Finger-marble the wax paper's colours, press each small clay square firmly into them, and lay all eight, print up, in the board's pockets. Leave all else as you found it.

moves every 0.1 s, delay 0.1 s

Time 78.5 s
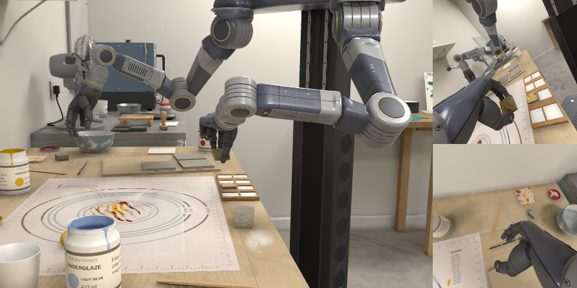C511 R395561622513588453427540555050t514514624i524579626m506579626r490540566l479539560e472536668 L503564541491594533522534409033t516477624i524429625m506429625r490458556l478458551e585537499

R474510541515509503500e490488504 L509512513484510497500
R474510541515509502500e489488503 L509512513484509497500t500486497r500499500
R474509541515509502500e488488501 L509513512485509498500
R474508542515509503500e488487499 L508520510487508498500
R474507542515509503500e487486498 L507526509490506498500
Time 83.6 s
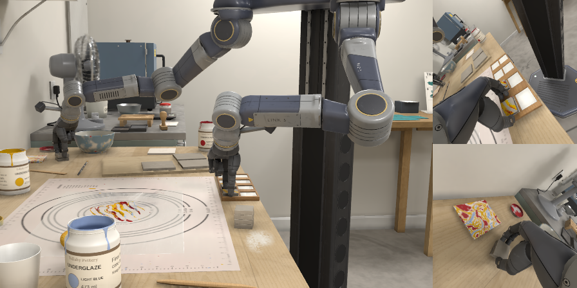C511 R369586664500600500446501584033t515521624i524569626m506570625r490541557l478541552e461528663 L509587548500600500504500400045t515483624i524423625m506423625r490457556l478458551e579537499

R501478500e498492506
R501481500r500502499e498494504 L501498499
R502487500e499496502 L501496498e499496496
L501492497r500501502l500501502
R501497500 L502487497r500503504l500501503
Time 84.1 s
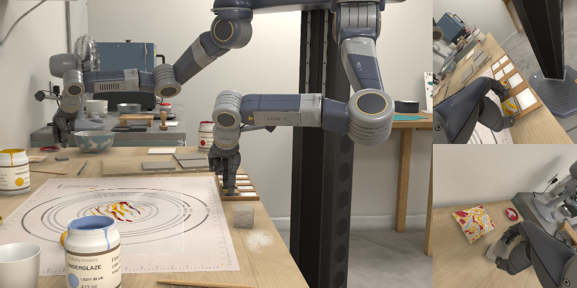C511 R369578664500600500445501584033t515521624i524569626m506570625r490543556l478541551e460525665 L509586547500600500504500400045t515483624i524423625m506423625r490457557l478459551e579536498

L502481498r500502506l501503504
L502476498r500501503l501501505
L501479499r500500502
L501485499r500500502l500500503
L501492500
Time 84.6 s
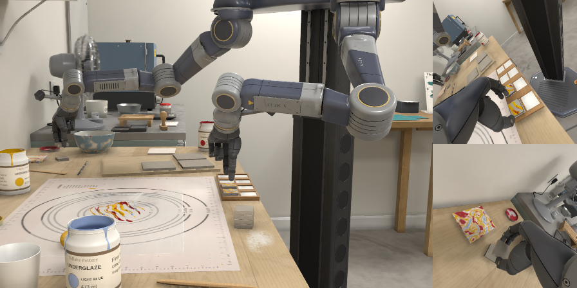C511 R369578664500600500445501584033t515521624i524569626m506570625r490543556l478541551e460525665 L509576546500600500504500400045t515483624i524423625m506423625r490460562l478461557e578533495

Lr500500502l500500502
L502499500r500500502
Lr500500502
R502497500 Lr500500502
R502490499501498501500
R504482495501495501500
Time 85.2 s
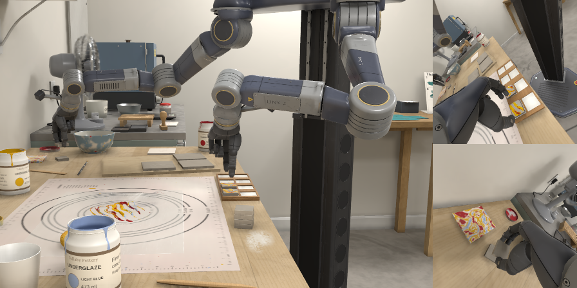C511 R369577663500600500445500583033t515521624i524569626m506570625r490543556l478541551e460525666 L509575546500600500504500400045t515483624i524423625m506423625r490460566l478461559e578533495

R510479483501490501500
R517481470501485501500
R522490460500483500500e512508507
R525497454500482499500e510509503
R525500452500482499500e509510500
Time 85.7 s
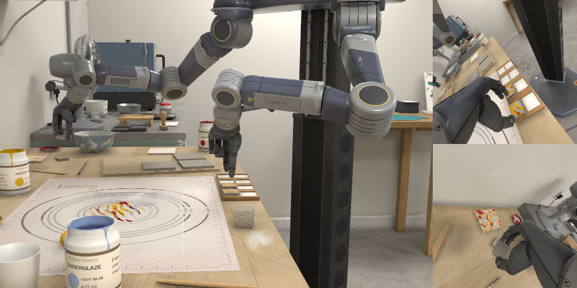C511 R378570646499600501425498566033t515521624i524569626m506570625r490543556l478541551e466529669 L509575546500600500504500400045t515483624i524423625m506423625r490460566l478461559e578533495

R525501452500482500500e508510498
R525501453499482500500e506509497
R526501453499482499500e504507496
R526501453500482499500e501506494
R525501452500482500500e499505492
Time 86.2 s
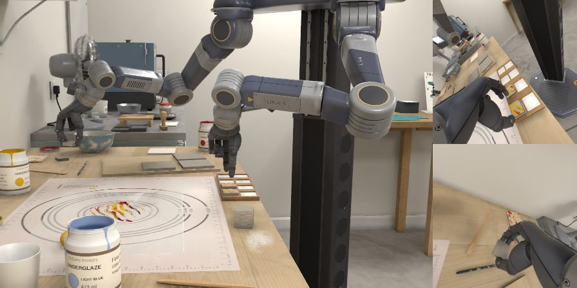C511 R391571620499600501407499536033t515521624i524569626m506570625r490543556l478541551e469533668 L509575546500600500504500400045t515483624i524423625m506423625r490460566l478461559e578533495

R525501452499482500500e497504491
R525500453499482499500e495502490
R525501453500482499500e493502489
R525501453500482500500e492501487 L501500500
R525501452500482500500e491501485
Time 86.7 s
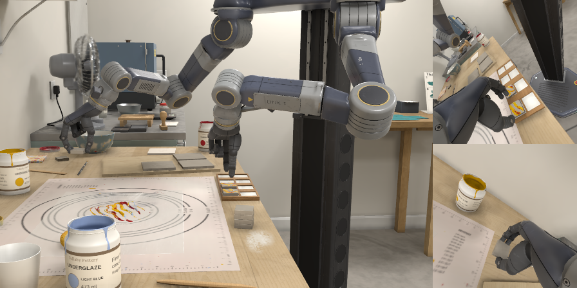C511 R405572591500600500400500500033t515521624i524569626m506570625r490543556l478541551e467535662 L509575546500600500504500400045t515483624i524423625m506423625r490460566l478461559e578533495

R525500452500482500500e489499483
R526501453499482500500e488499482
R525500453499482500500e488498480
R525500453500482500500e487497477
R525501453500482500500e486496475
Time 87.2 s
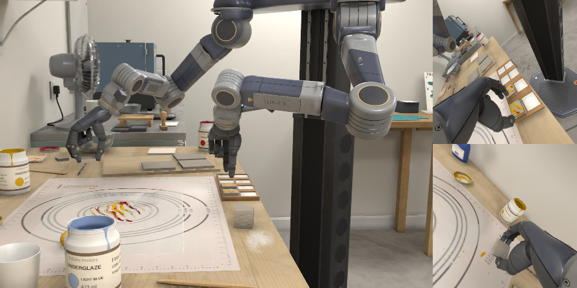C511 R418573565500600501406500466033t515521624i524569626m506570625r490543556l478541551e460534652 L509575546500600500504500400045t515483624i524423625m506423625r490460566l478461559e578533495

R525502453499482500500e487496474
R525500453499482500500e488495472
R525500453500482500500e489493469
R525500453500482500500e490493468
R525500453499482500500e491492467
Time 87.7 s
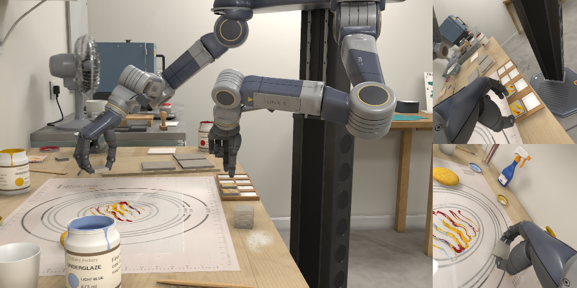C511 R429574541500600501421500439033t515521624i524569626m506570625r490543556l478541551e453531636 L509575546500600500504500400045t515483624i524423625m506423625r490460566l478461559e578533495

R525501453499483500500e493492466
R525503454499483500500e495491464
R524506455499483500500
R519517463499486500500
R514529474500490500500
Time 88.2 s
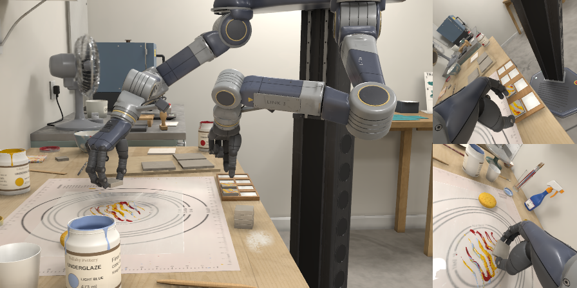C511 R441578516500600500444500417033t515521624i524569626m506570625r490543556l478541551e452527618 L509575546500600500504500400045t515483624i524423625m506423625r490460566l478461559e578533495

R508530487500494500500
R503523497
R501515502
R500509502t500511498i500494499m500496499
R500504501t500504500i500498500m500498500e499499499
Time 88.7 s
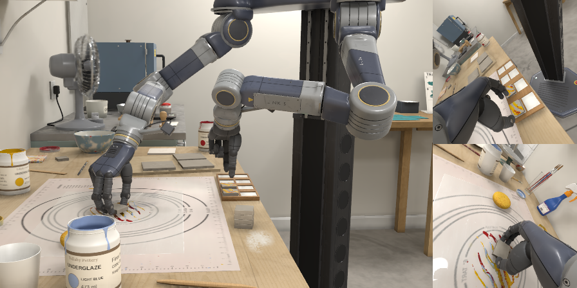C511 R443590513500600500448500415034t515521624i524569626m506570625r490543556l478541551e455531614 L509575546500600500504500400045t515483624i524423625m506423625r490460566l478461559e578533495

R500502501t500499500i500501500m500501500
Rt500498500i500502500m500502500
R501499501t500497500i500504500m500503500
R501496502t500496500i500504500m500504500
R502493502i500506500m500506500r500498504l500500503
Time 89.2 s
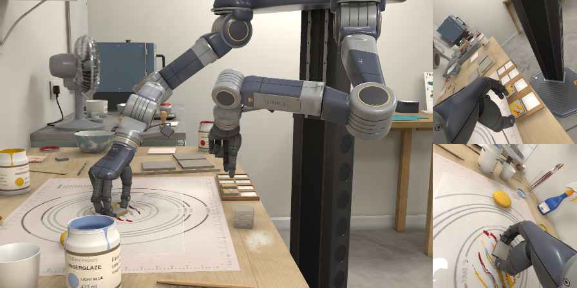C511 R443589513500600500448500415041t514517624i524573626m506573626r490543556l478541551e454530614 L509575546500600500504500400045t515483624i524423625m506423625r490460566l478461559e578533495

R503490505t501498500r500499503l500499503
R505490508r500498507l501498506
R507494512r500499504
R509498514r500500504l500500503
R508502512r500500502l500500502
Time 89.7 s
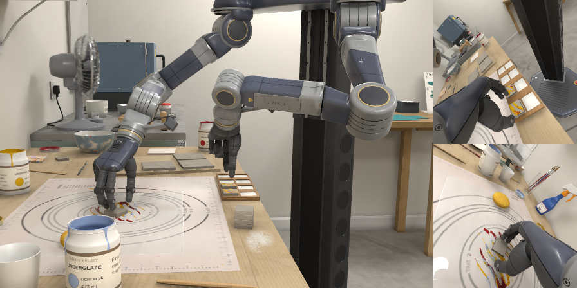C511 R446586517500600500448500415048t515515624i524578626m506578626r490541563l479539557e454532619 L509575546500600500504500400045t515483624i524423625m506423625r490460566l478461559e578533495

R505505508r500500502l500500502
R503506504
R502507502r500499501
R502507503500500500500r500499501
R502509503
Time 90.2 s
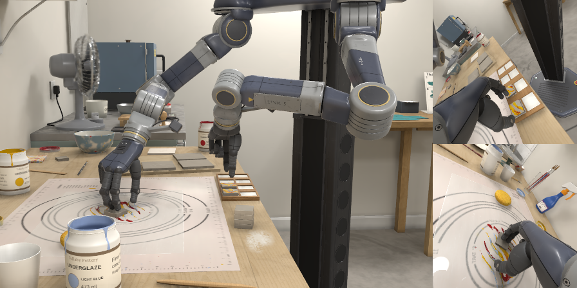C511 R447588519499600499448499415048t515515624i524578626m506578625r490540565l478539559e456534622 L509575546500600500504500400045t515483624i524423625m506423625r490460566l478461559e578533495

R502510503r500500501
hold
Ri500500499
hold
hold
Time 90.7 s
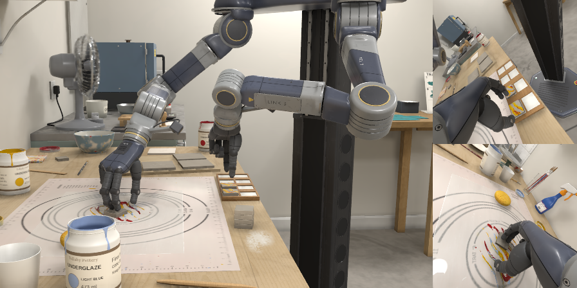C511 R447588519499600498448497415048t515515624i524578624m506578624r490540566l478539559e456534622 L509575546500600500504500400045t515483624i524423625m506423625r490460566l478461559e578533495

R502509503m501500501
R502508503i500499501e498497497
R501503502m501500502
R500497500
R499495497
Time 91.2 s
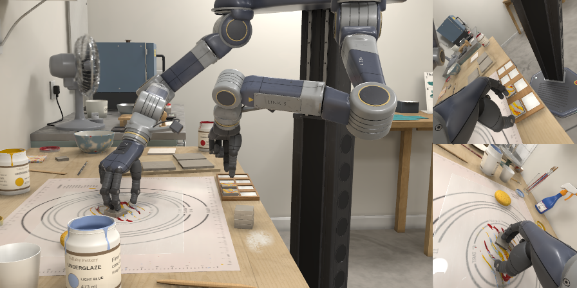C511 R447588519499600499448499415048t515515624i524578625m507578626r490540566l478539559e455533621 L509575546500600500504500400045t515483624i524423625m506423625r490460566l478461559e578533495

R497494493
R495495488
R493498486m499500499
R495501488
R497504493
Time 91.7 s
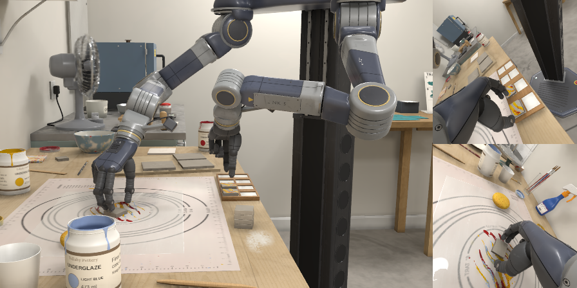C511 R444587513500600500448500415047t515515624i524577625m506578625r490540566l478539559e454530615 L509575546500600500504500400045t515483624i524423625m506423625r490460566l478461559e578533495

R499506498
R500507500
R501506501
R501504501t500504500i500496500m500496500 L501498501t500502500i500499500m500499500
R501503501t500511500i500495500m500490500 L500490500501500500500
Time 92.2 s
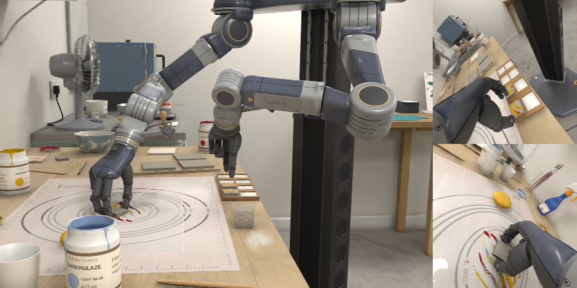C511 R443590513500600500448500415046t515516624i524576625m506577625r490540566l478539559e455531614 L509575546500600500504500400046t515483624i524423625m506422625r490460566l478461559e578533495

Ri500495500m500495500 L499481498502499501500i500499500m500499500e499493495
Rt500505500i500495500m500495500 L497475495506496501500e504494495
Rt500499500i500495500m500499500 L495473491512493502500e509499499
Rt500504499i500498499m500497499 L494479488515491502500
Rt500511498i499496499m500494498r500500498l501500498 L493486488516491502500
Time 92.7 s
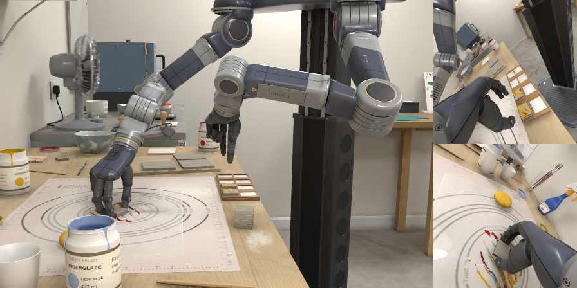C511 R443590512500600500448500415036t515520625i524571625m506571625r490540566l478539559e455531614 L506562542496598519515519403048t515485624i524422625m506421625r490460566l478461559e581532494

R500501501t501517497i499493499m500492498r500500497 L493490488516491503500
R500499501i499493499l501500497 L493490488515491503500
R500491501r500500497 L493490488515491503500
R500481501499500499500t501517496i499493498r500500497l500500498e493492501 L492490488516491502500
R502468503498502496500m500492497r500500497l500500498e491490505 L493490488516491502500
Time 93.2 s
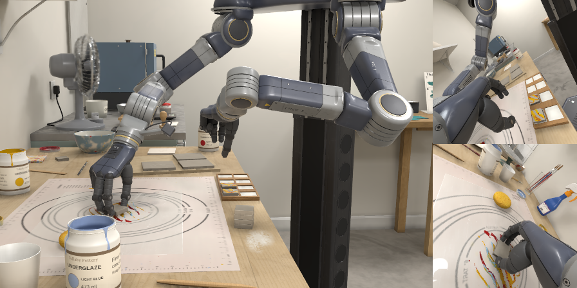C511 R443585513501600499448500415033t515522625i524570625m506570625r490540561l479539556e454530614 L501556536487588546529548417048t515485624i524422625m506421625r490460566l478461559e586538499

R505461506496504492500r500500497l500500498e492492509 L494490489516491503500
R507466508494505488500 L494490490516490503500
R507476509493505485500r500501497l500501498 L493491490515490503500
R507482509493506483500 L493491489515491502500
R508483509493507483500 L493490489516491502500
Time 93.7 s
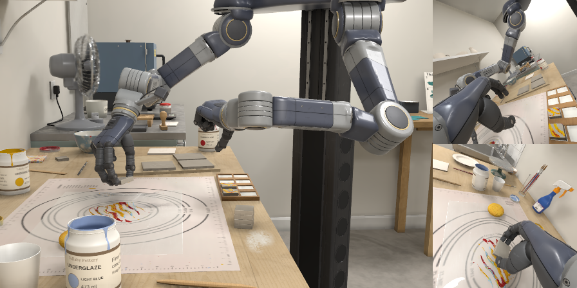C511 R447571516523597488440504420033t515522625i524571625m507570625r491541558l479540553e453530622 L497551531474572564538569438048t515485624i524422625m506421625r490460566l478461559e589544505

R508483509493507484500m499492498r499501498l500501498 L493490489516491503500e501507509
R508483510493506484500 L494491489516491503500e501507509
R508484510493506484500 L494491490516491503500e500508511
R508484509493506483500r500502499 L493491490516491503500
R509484509493506483500 L493491490515490502500
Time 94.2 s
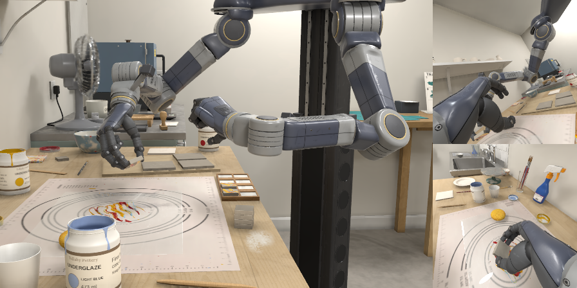C511 R453560520550581469433514427033t515522624i523571625m506570625r490542556l478541551e457536630 L492544525457546578543586473048t515485624i524422625m506421625r490460566l478461559e589548512

R509484510493506484500e509510513 L494491490515490502500
R509484510493507484500e510510513 L494490490516491503500
R509485509493506484500 L494491491516491503500
R509485509493506484500 L493491491516491503500
R509485509493506484500 L493491491516490503500
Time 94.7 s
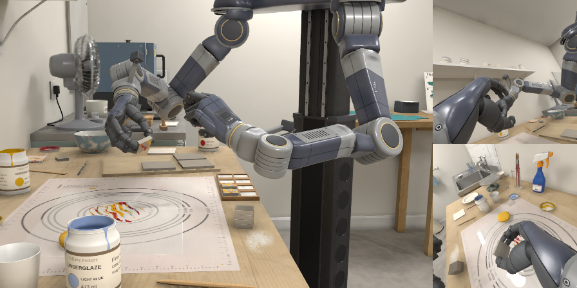C511 R458552524565560453430524433033t515522624i523571625m506570626r490543556l478541551e464542637 L488539520443522579541591504048t515485624i524422625m506421625r490460566l478461559e589553520

R509485509493506483500 L494491492515491503500
R510485509493506483500 L493491493515491503500
R510485509493507484500 L490493499512493502500
R510485509493507484500 L487495505509495501500
R510485509493506484500 L487497510505497501500
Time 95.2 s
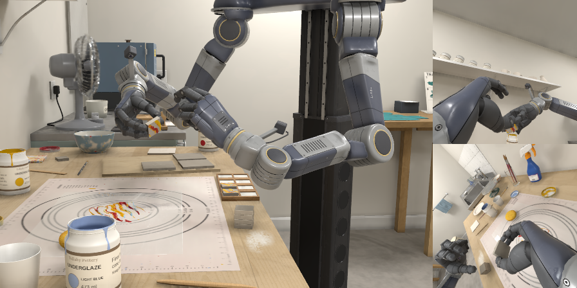C511 R463543528572531438431537437033t515522624i523571625m506570625r490543556l478541551e476550641 L482534517432501573535588531048t515485624i524422625m506421625r490460566l478461559e588557528

R510485509493506484500e523511505 L489498511e497500500
R510485508493506485500 L494499507e499499497
R511487506494505486500 L499499503e500499498
R513490501495504489500
R515493495497503493500
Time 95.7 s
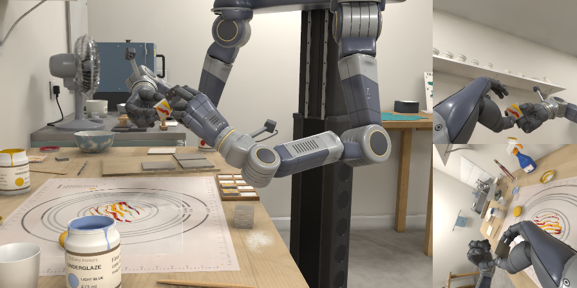C511 R469534530569502428436547439033t515522624i523571625m506570626r490543556l478541551e490556642 L479534520431500572535588533048t515485624i524422625m506421625r490460566l478461559e587557528

R516497490498501497500
R516499487499500499500
R513499488
R511499491
R507500495
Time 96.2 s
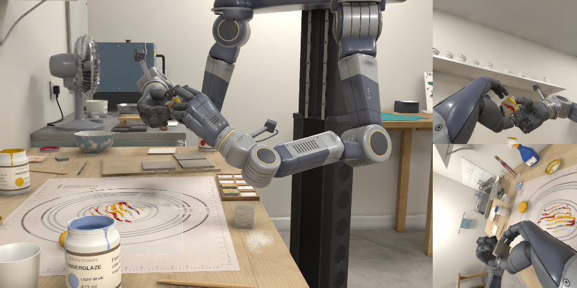C511 R475534524569500428437548439033t515522624i523571625m506570626r490543556l478541551e491557639 L479534520431500572535588533048t515485624i524422625m506421625r490460566l478461559e587557528

hold
hold
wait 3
R500500502 L500500501
hold
hold
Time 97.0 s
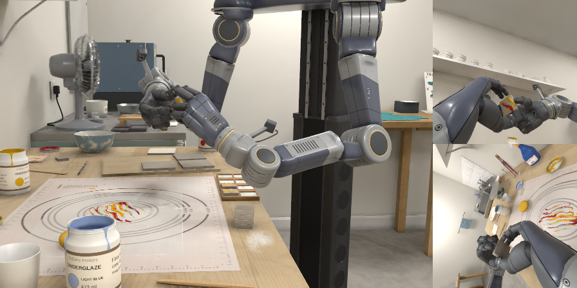C511 R476534524569500428437548439033t515522624i523571625m506570626r490543556l478541551e492557639 L479534520431500572535588533048t515485624i524422625m506421625r490460566l478461559e587557528

L501499501
hold
Lt500495500i500504500m500504500
L502499502t500489500i500511500m500511500
Lt500495500i500502500m500502500r500500499
Li500502500m500502500r501500500
Lt501498500i500503500m500502500
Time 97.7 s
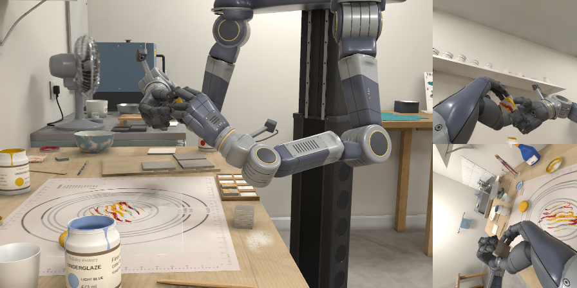C511 R476534524569500428437548439033t515522624i523571625m506570626r490543556l478541551e492557639 L479534521431500572535588533038t515479625i524427626m506427625r490460566l478461559e587557529

Lt501492499i499507499m500506499r500500499l501500499
Lt501486497i499508498m500507498r499500497l501500497
Lt501485497m500506498
Lt501485496i499508498m499507498r500500497
Lt501485497r500500497l501500498
Rt500512498i499494499m500494498 Ll501499498
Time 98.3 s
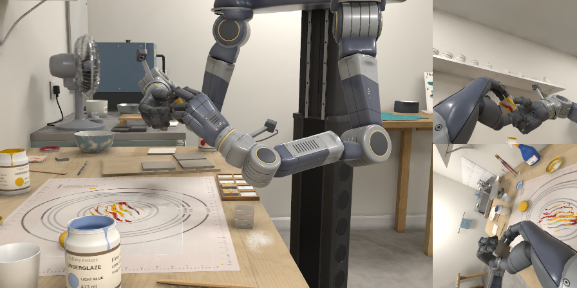C511 R476534524569500428437548439033t515522624i523571625m506570626r490543556l478541551e492557639 L479534521431500572535588533033t515478624i524429625m506430625r490460562l479460556e587557529

Rt500504500i500498500m500498500 Lm500507498r500500497l500500498
R500500502t500499500i500501500m500501500 Ll500500498
Rt500498500i500502500m500502500 Lr500499497l500500498
R499499502t500497500i500503500m500503500 L502499500
R494499508t500496500i500504500m500504500 L508500495r500499498l500499498
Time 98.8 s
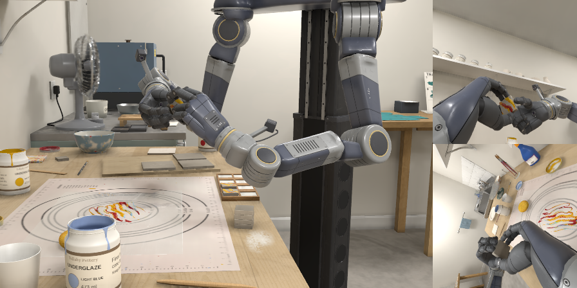C511 R475534524569500428437548439038t515520625i523573625m506573626r490543556l478541551e492557639 L479534520431500572535588533033t515478624i523430625m506430625r490459558l479460553e587557529

R486500516501500500500t500494500i500506500m500507500r500498504l500500503 L514501491498501500500
R477502525503502500500l500499503e499498509 L516504496493504499500
R469504532506504501500r500498507l501498506e496497513 L516507505488507498500r499499499l500499499
R465507537510506502500r500500504l500499503e493495514 L514510513485509497500
R464508538513507502500r500500502l500500503 L512510516484509497500
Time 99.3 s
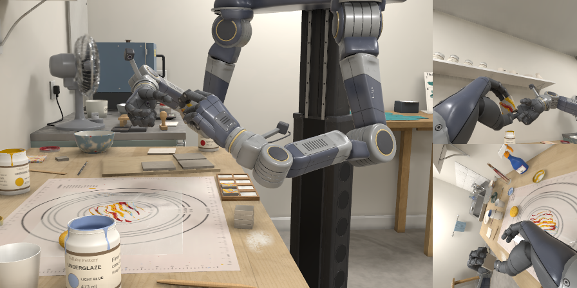C511 R459537540564510423432553450050t515514625i523579625m506580626r490541562l478540556e491556644 L487538522439516578540591512033t514478624i523430625m506430625r490458556l478458551e590556526

R464509538515508502500r500500502l500500502 L512510516484509498500r500498499
R463510537515509502500 L512510516484510498500
R463510537515509503500r500500502 L512510516484510497500
R464510537515508503500r500500502l501500501e482486518 L512510517484509497500e504493487
R465509538515508502500e482485519 L512510517484509498500
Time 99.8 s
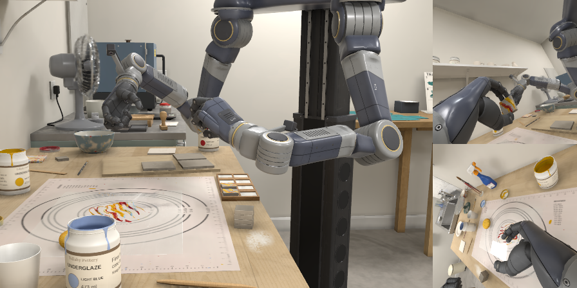C511 R439544560550534420424561478051t515514625i523579625m506580626r490541565l479539559e484551653 L494545530454542578543588478033t514478624i523430625m506430625r490457556l478458551e592553521

R466510539515509502500e485486517 L512510517485509498500
R467510539515509503500r500499501l500500501e487487516 L511510517485510497500
R468510539515508503500e488486515 L511510517484510497500
R469510540515509502500e489486514 L512510517484509498500
R471510541515509502500e491487514 L512511517484509498500
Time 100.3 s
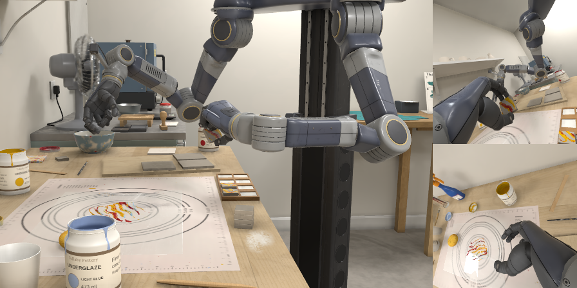C511 R422550580537555425420560506051t515514625i523579625m506580626r490540566l479539560e478544661 L500552538468564570540576449033t514478624i523430625m506430625r490457556l478458551e593550516

R473510543515509503500e492487514 L512511518484509497500
R473510543515509503500e493487513 L512510518484509497500
R473510543515509503500e493487512 L512510517485509498500
R474510543515508503500e493487511 L512511518485510498500
R474510543515509503500e493487510 L512511518484510497500
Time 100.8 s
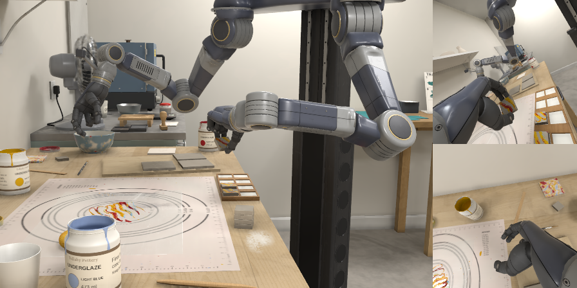C511 R406556605522576439421551535051t515514625i523579625m506580626r490540566l479539560e474537668 L507559547482583552532555423033t514478624i523430625m506430625r490457556l478458551e593548511

R474510543515509503500e493487508 L513511518484509497500
R474510542515509503500e492488507 L513511518485509498500
R474510542515509503500e492488506 L512511518485509498500
R474511542515509503500e491488504 L512511518484509497500
R474511542516509503500e490488502 L513511518484509497500
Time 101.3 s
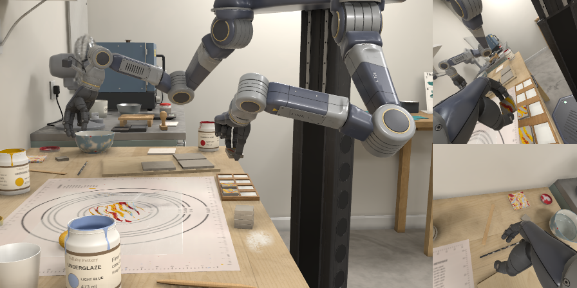C511 R389564632509592462428532562051t515514625i523579625m506580626r490540566l479539560e471530672 L514566556495597524517524405033t514478624i523430625m506430625r490457556l478458551e590544506

R474510542516509503500e489488501 L513512519485509498500
R473509542515509503500e488487499 L512513518485509498500
R473507543515509503500e487487497 L511520515487508498500
R474507542515509503500e485487495 L509526512490506499500
R475508539515509502500e484488491 L506524507494503499500
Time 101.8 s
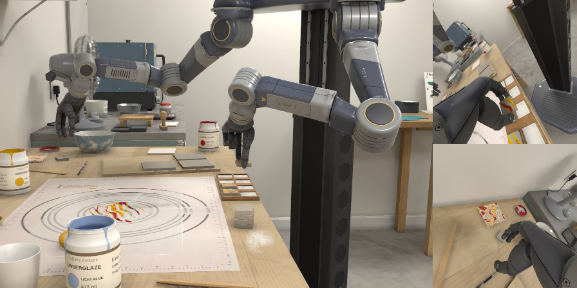C511 R375569654502599487438512578051t515514625i523579625m506580626r490540566l479539560e464523672 L519576563500600502504502400033t514478624i523430625m506430625r490457556l478458551e584542503

R478511534513508502500e484490488 L504517503
R488518520508506501500 L502509500
R497524506504503501500
R501524499
R502518499
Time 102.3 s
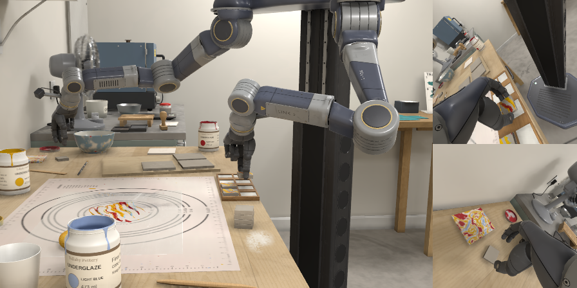C511 R369579664500600500445500584051t515514625i523579625m506580626r490540566l479539560e459523666 L520581564500600500504500400033t514478624i523430625m506430625r490457556l478458551e584543504

R502509499
R502502499500500500500 L501500500
hold
R502499500
hold
hold
R501499500
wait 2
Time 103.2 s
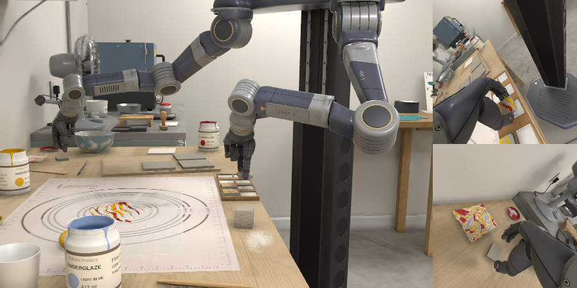C511 R369582664500600500445500584051t515514625i523579625m506580626r490540566l479539560e459524666 L519581564500600500504500400033t514478624i523430625m506430625r490457556l478458551e584543504

hold
R502498499
Lt500485496i500507499
R502498500 L502500500
hold
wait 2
